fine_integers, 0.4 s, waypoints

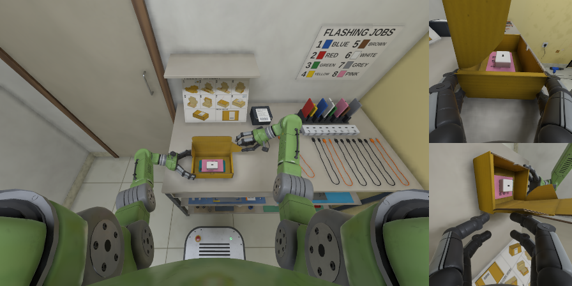R 541 -138 127, -1 76 -65, -1 65 76, 34, tips 19 -26 146, 18 24 147, -18 26 146, -18 -26 146. L 474 114 37, 2 -94 -34, -100 -2 0, 126, tips 18 76 145, 18 -73 146, -18 -72 147, -18 74 146. Base. Head 0 56. Camera 105 0 797, 56 0 -83, 0 -100 0
54133,-13814,12721,273,-28502,-13158,3439,1851,-2600,14635,1842,2439,14653,-1842,2569,14645,-1842,-2562,14633,47379,11390,3719,14804,-14496,10348,12610,1811,7553,14459,1842,-7298,14584,-1842,-7245,14653,-1842,7446,14563,0,0,0,4,9777

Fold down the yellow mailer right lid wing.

49145,-10072,12687,-884,-28674,-13422,3749,1851,-2592,14623,1842,2778,14640,-1842,2571,14609,-1842,-2570,14627,47426,11371,3685,14854,-14502,10350,11757,1819,5948,14958,1842,-4546,15210,-1842,-4293,15280,-1842,4172,15258,2,-5,-1,8,9777
